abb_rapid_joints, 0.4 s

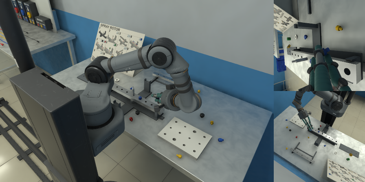R joints -36 105 57 99 12 91 -154, 433 -39 96, 35 78 -52, 62 -61 -49, 22. Torso joints 796. Base. Camera -273 -501 777, 61 51 -61, 64 -77 -1
MoveAbsJ [-35.9,104.5,57.4,98.6,12.1,91.0,-154.1], vmax, fine, tool0;
g_MoveTo 22.1;
Set_torso [796.1];
Set_base [0.0,0.0,0.0];

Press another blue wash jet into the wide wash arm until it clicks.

MoveAbsJ [-25.6,98.5,69.1,98.3,6.7,102.8,-141.8], vmax, fine, tool0;
g_MoveTo 9.5;
